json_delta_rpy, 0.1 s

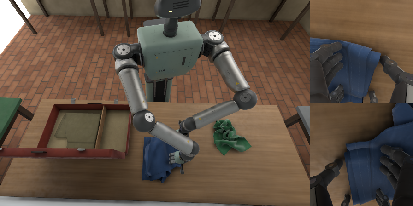R 535 -22 20, -6 -5 -100, -25 -96 7, 74, tips 0 -47 144, 23 46 147, 0 45 147, -23 46 147. L 410 16 20, 3 -8 -100, 25 96 -7, 75, tips 0 47 145, 23 -46 147, 0 -46 146, -23 -45 147. Base. Camera 700 -230 1100, -50 12 -86, 23 97 1

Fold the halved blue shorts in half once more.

{}
